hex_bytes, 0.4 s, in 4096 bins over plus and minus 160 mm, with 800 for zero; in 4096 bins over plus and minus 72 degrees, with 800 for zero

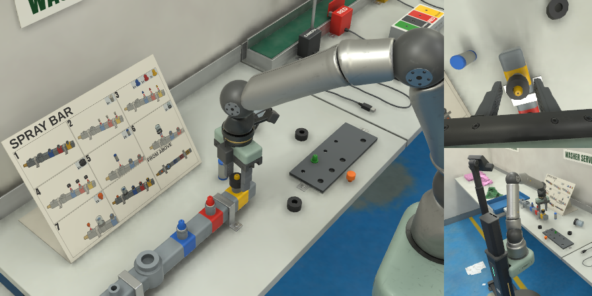R 36 950 962, 0 100 0, 61 0 -79, 49. Base. Camera 1047, 0 67 75, 100 0 0

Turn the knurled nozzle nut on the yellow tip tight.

7FF7FF7FF8058042B18EC800800800
